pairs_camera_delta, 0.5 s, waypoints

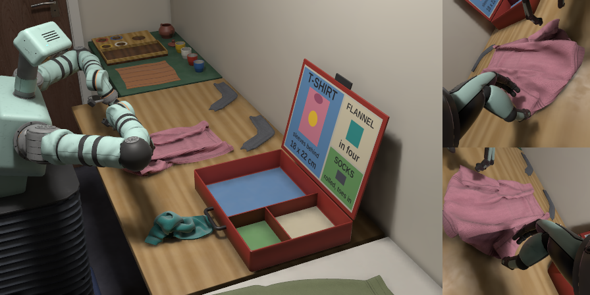R -273 31 1977, -9 91 41, 69 -23 68, 40, tips 13 13 104, 17 65 105, 3 66 105. L -366 -68 2156, -12 85 52, -99 -16 3, 40, tips 13 -13 105, 18 -65 105, 4 -66 105. Base. Camera 1882, -2 -86 -51

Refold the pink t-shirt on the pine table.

R: position x=-4 y=+47 z=+30 rotation rx=+5.4 ry=+1.5 rz=-5.1 grip=+1 thumb thumb_x=+0 thumb_y=+0 thumb_z=+0 index index_x=+0 index_y=+0 index_z=+0 middle middle_x=+0 middle_y=+0 middle_z=+0 | L: position x=-2 y=+46 z=+22 rotation rx=-0.8 ry=+4.8 rz=-4.8 grip=+1 thumb thumb_x=+0 thumb_y=+0 thumb_z=+0 index index_x=+0 index_y=+0 index_z=+0 middle middle_x=+0 middle_y=+0 middle_z=+0 | base forward=+0 left=+0 turn_left=+0.0
